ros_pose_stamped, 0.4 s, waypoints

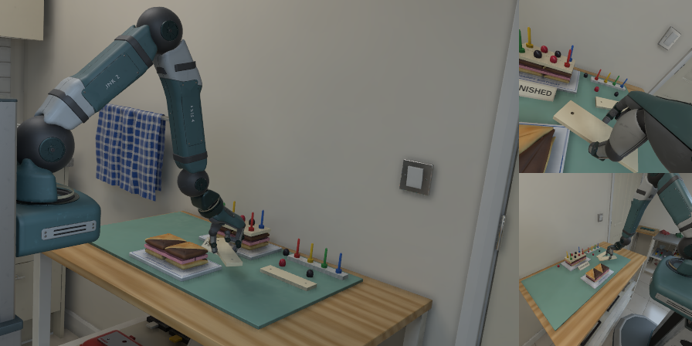R 534 -73 97, 13 21 -97, 87 -50 1, 25, tips 15 19 125, 15 74 125, 6 43 66. Base. Camera -469 -996 572, 76 63 -19, 65 -75 10
pose: {position: {x: 0.5335, y: -0.0730, z: 0.0969}, orientation: {x: -0.858, y: -0.499, z: -0.111, w: 0.056}}
gripper: {position: 0.0247}
thumb: {thumb_x: 0.0153, thumb_y: 0.0187, thumb_z: 0.1245}
index: {index_x: 0.0149, index_y: 0.0737, index_z: 0.1250}
middle: {middle_x: 0.0064, middle_y: 0.0432, middle_z: 0.0659}
base: {forward: 0.0000, left: 0.0000, turn_left: 0.000}

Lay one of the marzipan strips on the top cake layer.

pose: {position: {x: 0.5010, y: 0.0294, z: 0.1098}, orientation: {x: -0.775, y: -0.627, z: -0.068, w: 0.052}}
gripper: {position: 0.0095}
thumb: {thumb_x: 0.0157, thumb_y: 0.0235, thumb_z: 0.1240}
index: {index_x: 0.0155, index_y: 0.0684, index_z: 0.1242}
middle: {middle_x: 0.0064, middle_y: 0.0432, middle_z: 0.0658}
